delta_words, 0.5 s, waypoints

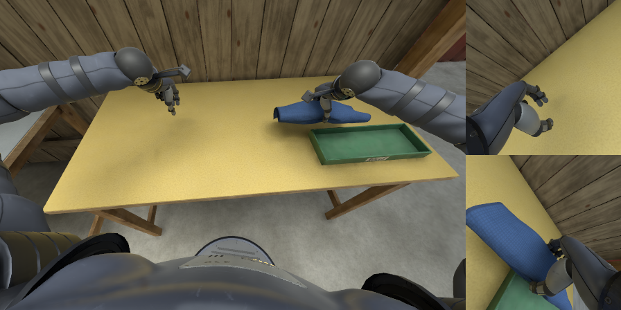R 315 391 457, 30 95 5, -9 -2 100, 66, tips 17 6 124, 21 87 126, 4 86 125, -13 84 122, -28 82 109. L -210 380 467, 0 100 0, 8 0 -100, 34, tips 15 -22 125, 24 -72 125, 6 -72 125, -10 -40 66, -21 -39 59. Base. Camera 1314, 0 83 56, 100 0 0

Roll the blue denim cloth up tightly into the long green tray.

R left 107 down 2 away 33 cw 1 close 15t500527497i500487500m500492499r500497500l500500500 L near 1 tipaway 0 open 1t500501500i499500500m500500500r500500500l500500500 B500500500
